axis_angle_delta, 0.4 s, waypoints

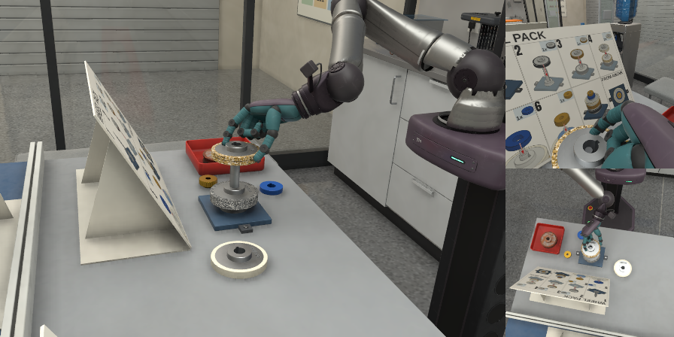R 562 -79 148, 61 21 -77, 49 -86 15, 45, tips 14 6 125, 14 87 126, 6 45 63, -10 43 56, -22 42 51. Base. Camera 935 792 504, -38 -84 -39, -92 40 5

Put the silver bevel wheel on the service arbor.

position: 0.0 0.0 -1.1; rotation: -0.49 -0.65 0.58 0.1; gripper: 3.0; thumb: 0.1 3.1 -0.4; index: 0.3 -3.1 -0.4; middle: 0.0 -0.1 0.0; ring: 0.0 0.0 0.0; little: 0.0 0.0 0.0
base: 0.0 0.0 0.0
